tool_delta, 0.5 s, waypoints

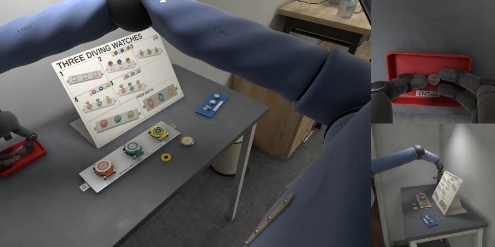R -540 622 557, 0 100 0, -68 0 -73, 19, tips 0 -22 159, 15 20 160, -15 20 160. Base. Camera 1511, 0 65 76, 100 0 0

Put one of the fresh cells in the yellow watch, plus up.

R500500481500500500501i500500500m500500500 B500500500
